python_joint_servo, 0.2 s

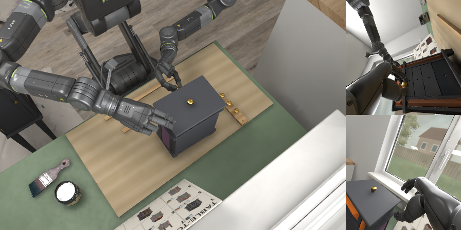R joints 97 58 -85 94 94 -26 16, 619 -189 1087, 35 50 -79, 80 29 53, 60, tips 15 9 125, 24 84 125, 7 84 126, -10 40 66, -22 39 59. L joints 56 30 -85 117 -48 -49 26, 496 -42 962, 100 -4 -6, 1 93 -36, 11, tips 15 -33 124, 24 -59 126, 6 -60 125, -10 -43 56, -22 -42 51. Torso joints 255. Base. Camera 926 -383 1887, -34 26 -90, 59 80 1
right.servo_j([1.695, 1.010, -1.486, 1.643, 1.634, -0.447, 0.287])
right.gripper.move(0.060)
right.move_thumb(0.015, 0.009, 0.125)
right.move_index(0.024, 0.084, 0.125)
right.move_middle(0.007, 0.084, 0.126)
right.move_ring(-0.010, 0.040, 0.066)
right.move_little(-0.022, 0.039, 0.059)
left.servo_j([0.978, 0.524, -1.489, 2.050, -0.833, -0.856, 0.446])
left.gripper.move(0.011)
left.move_thumb(0.015, -0.033, 0.124)
left.move_index(0.024, -0.059, 0.126)
left.move_middle(0.006, -0.060, 0.125)
left.move_ring(-0.010, -0.043, 0.056)
left.move_little(-0.022, -0.042, 0.051)
torso.move(0.255)
base.move(0.000, 0.000, 0.000)

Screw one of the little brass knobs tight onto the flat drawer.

right.servo_j([1.698, 1.011, -1.486, 1.647, 1.630, -0.447, 0.292])
right.move_thumb(0.014, 0.009, 0.125)
right.move_index(0.024, 0.085, 0.125)
right.move_little(-0.021, 0.039, 0.059)
left.servo_j([1.007, 0.444, -1.483, 1.954, -0.858, -0.825, 0.445])
left.gripper.move(0.000)
left.move_thumb(0.017, -0.047, 0.120)
left.move_index(0.022, -0.051, 0.123)
left.move_middle(0.006, -0.053, 0.122)
left.move_ring(-0.010, -0.042, 0.057)
left.move_little(-0.021, -0.041, 0.052)
